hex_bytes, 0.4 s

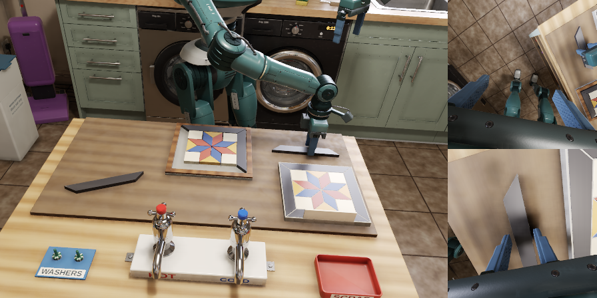R 312 712 947, 0 100 0, -5 0 -100, 38. L 423 436 1192, 0 100 0, -72 0 -69, 110. Base. Camera 1546, 3 61 79, 100 -5 0

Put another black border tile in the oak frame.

7F880481C800800800A6F800800800800800800000800800800
